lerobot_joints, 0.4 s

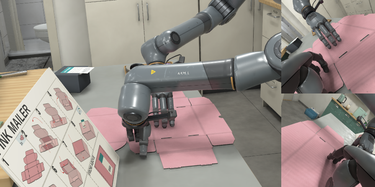R joints 27 33 -50 94 71 -56 -50, 481 -23 795, 2 5 -100, -1 100 5, 96, tips 17 -17 118, 29 106 123, 6 107 125, -18 107 121. L joints 31 29 -29 67 82 -71 -78, 564 154 783, 0 -10 -99, -1 99 -10, 28, tips 17 -15 109, 27 -75 109, 6 -44 75, -13 -40 66. Torso joints 727. Base. Camera 587 1177 1321, -3 -94 -35, -100 5 -7
{"right_j1.pos": 27.5, "right_j2.pos": 33.3, "right_j3.pos": -50.2, "right_j4.pos": 93.7, "right_j5.pos": 71.5, "right_j6.pos": -56.5, "right_j7.pos": -50.3, "right_grip.pos": 100, "right_thumb_x.pos": 16.6, "right_thumb_y.pos": -17.3, "right_thumb_z.pos": 118.2, "right_index_x.pos": 29.1, "right_index_y.pos": 106.3, "right_index_z.pos": 123.4, "right_middle_x.pos": 5.6, "right_middle_y.pos": 107.4, "right_middle_z.pos": 124.6, "right_ring_x.pos": -18.0, "right_ring_y.pos": 106.8, "right_ring_z.pos": 121.1, "left_j1.pos": 30.6, "left_j2.pos": 28.8, "left_j3.pos": -29.4, "left_j4.pos": 67.2, "left_j5.pos": 81.7, "left_j6.pos": -71.4, "left_j7.pos": -78.1, "left_grip.pos": 29, "left_thumb_x.pos": 16.9, "left_thumb_y.pos": -14.5, "left_thumb_z.pos": 108.7, "left_index_x.pos": 26.5, "left_index_y.pos": -74.8, "left_index_z.pos": 108.6, "left_middle_x.pos": 5.6, "left_middle_y.pos": -43.6, "left_middle_z.pos": 74.6, "left_ring_x.pos": -13.1, "left_ring_y.pos": -40.3, "left_ring_z.pos": 66.4, "t1.pos": 727.1, "forward.pos": 0.0, "left.pos": 0.0, "turn_left.pos": 0.0}

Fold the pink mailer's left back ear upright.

{"right_j1.pos": 28.2, "right_j2.pos": 32.8, "right_j3.pos": -51.5, "right_j4.pos": 92.0, "right_j5.pos": 70.2, "right_j6.pos": -57.3, "right_j7.pos": -49.4, "right_grip.pos": 96, "right_thumb_x.pos": 17.0, "right_thumb_y.pos": -16.8, "right_thumb_z.pos": 118.5, "right_index_x.pos": 29.1, "right_index_y.pos": 105.9, "right_index_z.pos": 123.5, "right_middle_x.pos": 5.6, "right_middle_y.pos": 96.6, "right_middle_z.pos": 127.3, "right_ring_x.pos": -18.0, "right_ring_y.pos": 106.8, "right_ring_z.pos": 121.1, "left_j1.pos": 30.7, "left_j2.pos": 28.0, "left_j3.pos": -27.8, "left_j4.pos": 65.8, "left_j5.pos": 84.6, "left_j6.pos": -72.2, "left_j7.pos": -80.4, "left_grip.pos": 15, "left_thumb_x.pos": 16.2, "left_thumb_y.pos": -19.2, "left_thumb_z.pos": 108.3, "left_index_x.pos": 26.6, "left_index_y.pos": -74.8, "left_index_z.pos": 108.7, "left_middle_x.pos": 5.6, "left_middle_y.pos": -43.1, "left_middle_z.pos": 74.7, "left_ring_x.pos": -13.1, "left_ring_y.pos": -40.8, "left_ring_z.pos": 66.7, "t1.pos": 726.2, "forward.pos": 0.0, "left.pos": 0.0, "turn_left.pos": 0.0}
